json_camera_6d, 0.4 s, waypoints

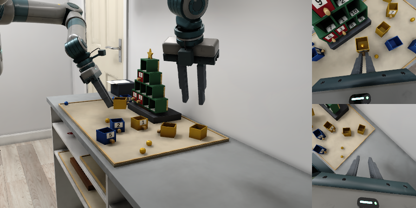R 102 -16 786, 13 81 57, 91 14 -39, 34. L -191 -1 1204, 48 85 24, 2 26 -97, 11. Base. Camera 395, 3 -96 -26
{"right": {"position": [0.102, -0.016, 0.786], "rotation": [0.398, -0.572, 0.717, 0.909, 0.138, -0.393], "gripper": 0.034}, "left": {"position": [-0.191, -0.001, 1.204], "rotation": [0.880, -0.464, -0.105, 0.021, 0.258, -0.966], "gripper": 0.011}, "base": [0.000, 0.000, 0.000]}

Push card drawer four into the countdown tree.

{"right": {"position": [0.102, -0.016, 0.786], "rotation": [0.398, -0.572, 0.717, 0.909, 0.138, -0.394], "gripper": 0.034}, "left": {"position": [-0.131, -0.145, 1.177], "rotation": [0.770, -0.572, 0.284, 0.491, 0.246, -0.836], "gripper": 0.000}, "base": [0.000, 0.000, 0.000]}
